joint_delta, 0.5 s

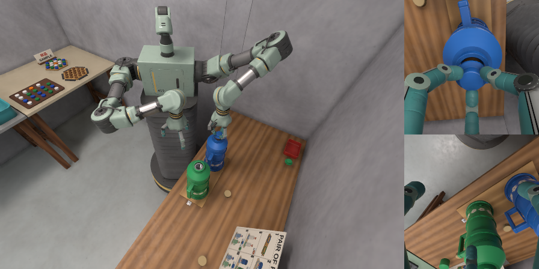R joints 90 3 -78 112 -131 127 161, 347 63 296, 0 0 -100, 11 99 0, 127, tips 0 -72 147, 62 35 147, -62 36 147. L joints -30 135 27 138 -88 66 -52, 330 271 307, 0 2 -100, -14 -99 -2, 26, tips 0 21 146, 19 -10 146, -19 -10 145. Torso joints 428. Base. Camera 923 148 1025, -63 4 -78, 1 100 4

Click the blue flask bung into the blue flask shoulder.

R500499499495501499497501t500501500i500500500m500500500 L498502497499497496503484t499489495i487506494m512506495 B500500500
